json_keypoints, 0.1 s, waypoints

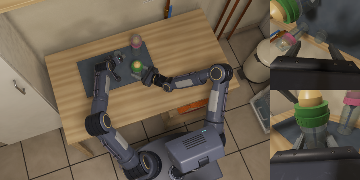R 584 18 63, 74 62 -26, 65 -76 0, 59. L 646 111 147, 46 -40 -79, -1 89 -46, 84. Base. Camera -54 226 1659, 31 -10 -95, -33 -95 -1
{"right": {"points": [495.9, -56.6, 93.9, 558.8, 48.3, 62.4, 609.7, -11.6, 62.8]}, "left": {"points": [590.3, 159.8, 241.6, 645.2, 157.7, 122.8, 646.7, 65.1, 171.0]}, "base": [0.0, 0.0, 0.000]}

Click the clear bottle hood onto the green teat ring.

{"right": {"points": [496.4, -56.7, 94.8, 562.4, 44.4, 62.9, 607.1, -8.7, 62.6]}, "left": {"points": [593.5, 170.6, 221.5, 635.7, 153.2, 98.9, 673.1, 82.7, 166.1]}, "base": [-0.2, -0.6, 0.000]}
